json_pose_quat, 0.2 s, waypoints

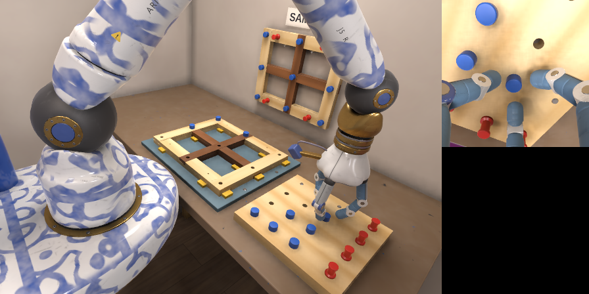R 427 -259 899, 0 0 -100, 100 0 0, 34, tips 0 -25 146, 22 13 147, -21 12 146. Base. Camera -27 -411 1276, 59 63 -51, 75 -65 6
{"arm": {"position": [0.427, -0.259, 0.899], "rotation": [0.003, -0.708, -0.706, 0.001], "gripper": 0.034, "thumb": [0.000, -0.025, 0.146], "index": [0.022, 0.013, 0.147], "middle": [-0.021, 0.012, 0.146]}, "base": [0.000, 0.000, 0.000]}

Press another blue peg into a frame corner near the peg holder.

{"arm": {"position": [0.426, -0.260, 0.887], "gripper": 0.025, "thumb": [0.000, -0.020, 0.146], "index": [0.018, 0.010, 0.147], "middle": [-0.018, 0.011, 0.146]}}
